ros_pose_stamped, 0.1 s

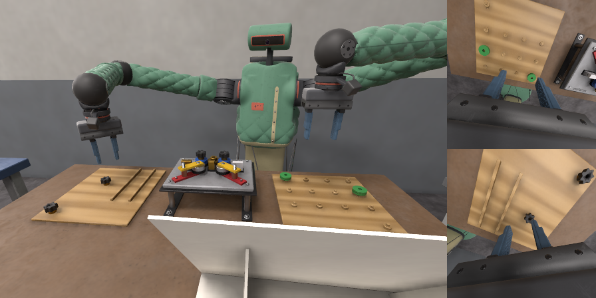R 793 -457 100, 0 0 -100, 75 -66 0, 39. L 707 170 189, 0 0 -100, 14 -99 0, 60. Camera 1300 44 376, -90 -22 -38, -23 97 -1
right_pose: {position: {x: 0.7930, y: -0.4575, z: 0.0998}, orientation: {x: 0.912, y: 0.410, z: 0.001, w: 0.001}}
right_gripper: {position: 0.0395}
left_pose: {position: {x: 0.7074, y: 0.1702, z: 0.1894}, orientation: {x: -0.998, y: -0.071, z: 0.000, w: 0.002}}
left_gripper: {position: 0.0597}

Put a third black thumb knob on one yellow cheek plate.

right_pose: {position: {x: 0.7961, y: -0.4810, z: 0.0716}, orientation: {x: 0.844, y: 0.536, z: 0.001, w: 0.000}}
left_pose: {position: {x: 0.7075, y: 0.1704, z: 0.1893}, orientation: {x: -0.998, y: -0.071, z: 0.000, w: 0.002}}
